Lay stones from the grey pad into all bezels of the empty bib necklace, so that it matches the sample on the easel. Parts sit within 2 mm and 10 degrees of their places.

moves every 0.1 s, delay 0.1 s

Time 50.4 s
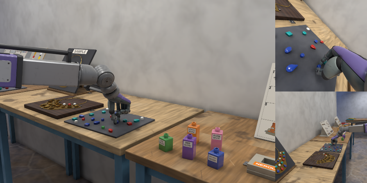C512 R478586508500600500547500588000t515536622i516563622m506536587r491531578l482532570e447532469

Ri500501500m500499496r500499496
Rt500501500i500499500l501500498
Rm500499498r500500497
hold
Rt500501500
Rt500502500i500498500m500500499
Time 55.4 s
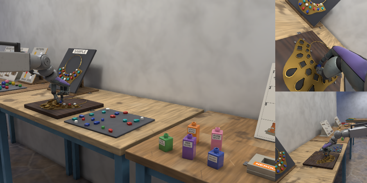C512 R402579567500600500552500586000t515538622i516563622m507535582r492531575l483532567e382527518

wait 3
R500500499
R499502499
R499503500
R499504500
R499503499
R500502499
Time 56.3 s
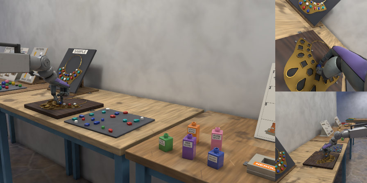C512 R402581567500600500552500586000t515538622i516563622m507535582r492531575l483532567e382528518

R500501499
R501501499
hold
hold
R500499499
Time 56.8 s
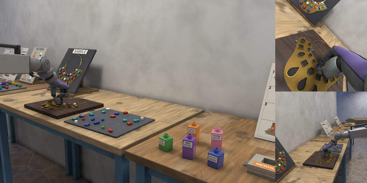C512 R402582567500600500552500586000t515538622i516563622m507535582r492531575l483532567e382529518

hold
hold
Rt500499500i500501500
hold
hold
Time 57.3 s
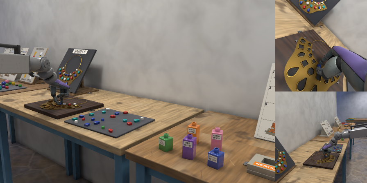C512 R402582567500600500552500586000t515537622i515564623m507535582r492531575l483532567e382529518

Rt500499500i500501500
hold
Rt500498500
Rt499499500
Rt499499500i500501500
Rt499499500
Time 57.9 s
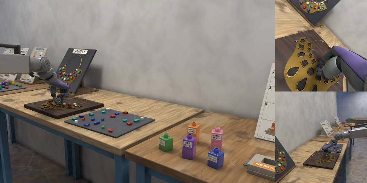C512 R402582567500600500552500586000t514535622i516566622m507535582r492531575l483532567e382529518

hold
Rt500499500
hold
Ri500501500
R500496499t501493500m500501503r500501503l500501502
R500491499
R503485497m500501503l500501502
R507481493m500501503l500500502
R515482486500501500500
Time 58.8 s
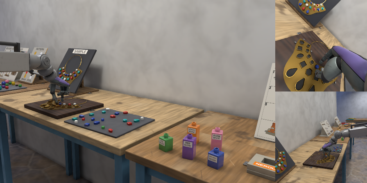C512 R402579567500600500552500586008t515528622i516567622m507536584r492532578l482533568e382527518

R523486479
R531491472500502500500l500500501
R537494466500504500500l500500501
R540496464500505500500
R541497463500505499500
